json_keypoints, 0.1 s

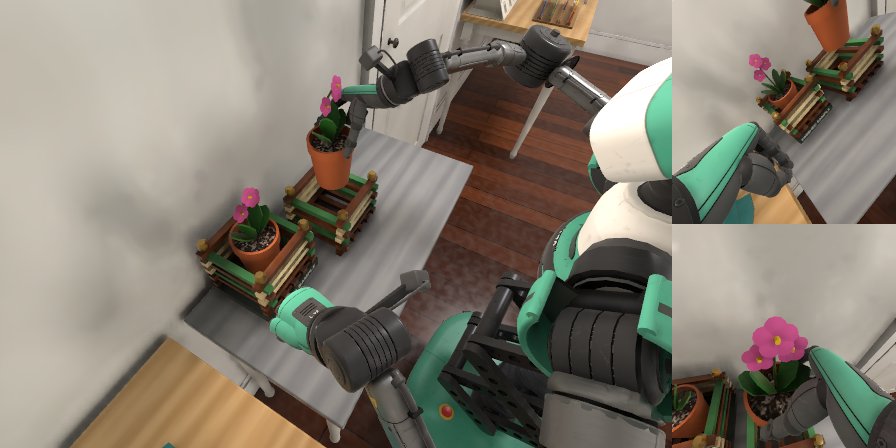R 586 66 1073, 18 50 -85, 92 -40 -3, 90, tips 15 -6 124, 24 102 126, 6 98 125, -10 43 56, -22 42 51. L 382 381 1002, 0 0 -100, -98 17 0, 0, tips 12 -39 123, 19 -49 125, 6 -44 68, -10 -41 61, -21 -40 55. Base. Camera 242 513 1514, 37 -49 -79, -80 -60 0
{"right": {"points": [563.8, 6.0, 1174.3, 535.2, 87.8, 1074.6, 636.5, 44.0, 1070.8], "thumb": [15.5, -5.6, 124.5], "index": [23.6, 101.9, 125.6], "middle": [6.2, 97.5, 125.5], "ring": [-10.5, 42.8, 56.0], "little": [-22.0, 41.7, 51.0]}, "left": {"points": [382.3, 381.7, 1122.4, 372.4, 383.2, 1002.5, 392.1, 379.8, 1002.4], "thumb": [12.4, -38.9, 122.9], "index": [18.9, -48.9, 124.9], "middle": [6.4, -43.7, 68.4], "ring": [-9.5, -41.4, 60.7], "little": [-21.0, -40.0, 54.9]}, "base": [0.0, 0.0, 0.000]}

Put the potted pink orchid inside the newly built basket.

{"right": {"points": [567.8, 2.0, 1174.9, 546.6, 80.9, 1074.8, 634.0, 42.9, 1071.8], "thumb": [18.2, 22.4, 126.4], "index": [22.6, 90.7, 128.7], "middle": [5.6, 85.5, 125.4], "ring": [-10.7, 43.1, 55.9], "little": [-21.6, 41.7, 50.9]}, "left": {"points": [381.7, 382.0, 1122.6, 371.8, 383.5, 1002.6, 391.6, 380.0, 1002.6], "thumb": [13.5, -42.6, 122.2], "index": [18.7, -51.3, 124.9], "middle": [6.4, -43.7, 68.9], "ring": [-9.6, -41.5, 60.5], "little": [-20.7, -40.1, 54.8]}, "base": [0.0, 0.1, 0.000]}
